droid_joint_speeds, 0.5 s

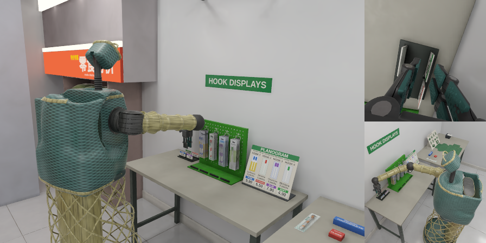R joints 82 20 86 60 85 79 -29, 958 -86 99, 4 -1 -100, 94 -33 4, 30. Torso joints 695. Base. Camera -1027 -1177 798, 85 49 -21, 50 -86 2

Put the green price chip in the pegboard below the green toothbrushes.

[-0.02, -0.09, 0.02, -0.21, 0.07, 0.04, -0.21, 0.73, 0.000, 0.000, 0.000, 0.000]
